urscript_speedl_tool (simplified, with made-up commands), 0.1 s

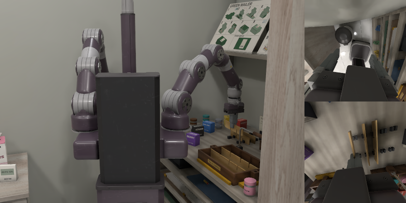R 426 517 1671, 0 100 0, 95 0 31, 3. L -260 472 1696, 0 100 0, 100 0 2, 94. Base. Camera 605, 0 22 97, 100 1 0

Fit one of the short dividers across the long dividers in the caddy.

right: speedl(in_tool([-0.160, -0.179, -0.029, 0.04, -0.01, 0.78]), a=5)
right: rq_move(255)
left: speedl(in_tool([0.000, 0.000, 0.000, 0.00, 0.00, 0.00]), a=5)
left: rq_move(0)
set_base([0.000, 0.000, 0.00])
